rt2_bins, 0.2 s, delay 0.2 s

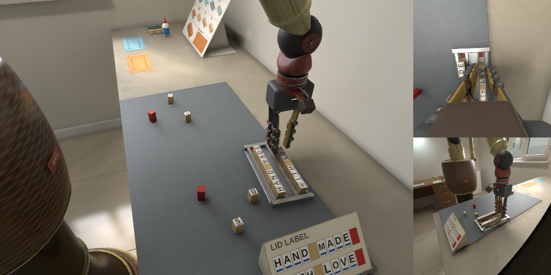R 726 47 73, 4 0 -100, 100 2 4, 27. Camera 443 -407 522, 14 75 -65, 98 -20 -2

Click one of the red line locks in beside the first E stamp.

0 102 162 135 128 129 123 202
